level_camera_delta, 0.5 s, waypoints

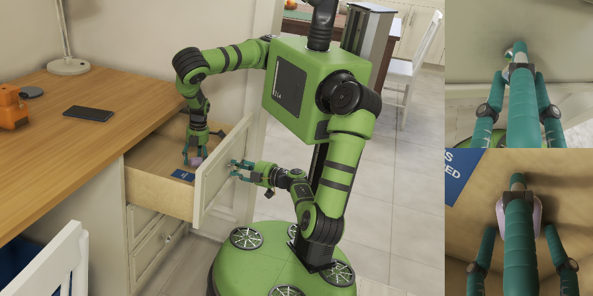R -36 802 1307, 1 100 0, -74 0 67, 67. L 104 727 1165, -78 21 59, 31 -69 65, 34. Camera 1347, 4 49 87, 100 -8 0

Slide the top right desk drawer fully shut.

R502332497487500486500 L502501500500500500466
